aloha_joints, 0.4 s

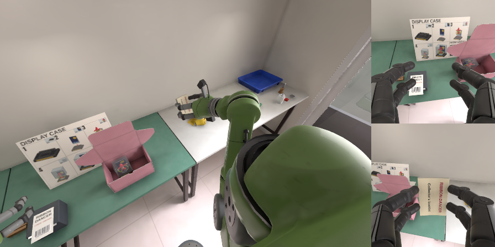R joints 42 -35 79 106 82 -120 109, 469 -328 483, 88 9 -47, 10 -99 0, 50, tips 18 -32 147, 18 34 146, -18 32 146, -18 -34 146. L joints 32 -27 55 112 72 -114 101, 500 290 365, 80 -17 -58, -21 -98 0, 65, tips 19 41 147, 18 -41 147, -18 -41 147, -18 41 147. Torso joints 777. Base. Head -37 45. Camera 96 -48 847, 57 -42 -71, -60 -80 0
[0.552, -0.477, 0.956, 1.960, 1.257, -1.994, 1.767, 0.52, 0.019, 0.041, 0.147, 0.018, -0.041, 0.147, -0.018, -0.041, 0.147, -0.018, 0.041, 0.147, 0.741, -0.609, 1.385, 1.859, 1.436, -2.087, 1.903, 0.39, 0.018, -0.032, 0.147, 0.018, 0.034, 0.146, -0.018, 0.032, 0.146, -0.018, -0.034, 0.146, 0.777, 0.000, 0.000, 0.000, -0.642, 0.783]

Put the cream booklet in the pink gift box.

[0.553, -0.476, 0.967, 1.955, 1.264, -2.004, 1.777, 0.52, 0.019, 0.040, 0.147, 0.018, -0.041, 0.147, -0.018, -0.041, 0.147, -0.018, 0.041, 0.147, 0.740, -0.605, 1.398, 1.850, 1.442, -2.096, 1.914, 0.28, 0.018, -0.024, 0.145, 0.018, 0.023, 0.144, -0.018, 0.022, 0.144, -0.018, -0.025, 0.144, 0.758, 0.000, 0.000, 0.000, -0.639, 0.783]
